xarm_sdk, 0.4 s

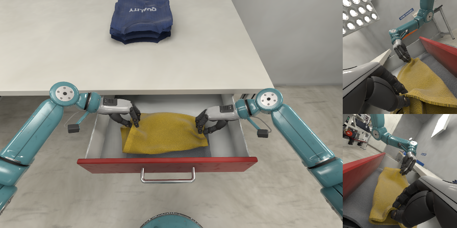R 462 -114 723, -14 36 -92, 22 92 32, 3, tips 15 39 124, 21 56 125, 4 56 125. L 477 130 744, -8 -34 -94, -26 91 -31, 0, tips 15 -36 126, 21 -53 126, 3 -50 126. Base. Head 0 56. Camera 186 0 1239, 56 0 -83, 0 -100 0
right.set_servo_cartesian([461.8, -114.1, 723.1, 160.6, -12.1, 170.7])
right.set_gripper_position(25)
right.move_thumb(14.9, 38.6, 123.6)
right.move_index(21.2, 56.4, 125.1)
right.move_middle(4.0, 56.5, 124.9)
left.set_servo_cartesian([477.3, 130.4, 744.3, -161.9, -9.4, -167.0])
left.set_gripper_position(0)
left.move_thumb(15.4, -36.2, 125.6)
left.move_index(21.2, -52.7, 126.1)
left.move_middle(2.8, -49.6, 126.5)
base.move(0.0, 0.0, 0.0)
head.move(0.1, 56.1)

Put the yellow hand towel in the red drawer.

right.set_servo_cartesian([460.6, -121.1, 723.2, 162.1, -12.8, 171.3])
right.set_gripper_position(168)
right.move_thumb(14.8, 29.9, 124.1)
right.move_index(21.2, 62.4, 124.9)
right.move_middle(4.0, 63.6, 125.3)
left.move_thumb(17.3, -57.3, 118.2)
left.move_index(19.9, -40.0, 121.1)
left.move_middle(4.2, -42.6, 122.7)
base.move(0.1, 0.1, 0.0)
head.move(0.1, 55.9)
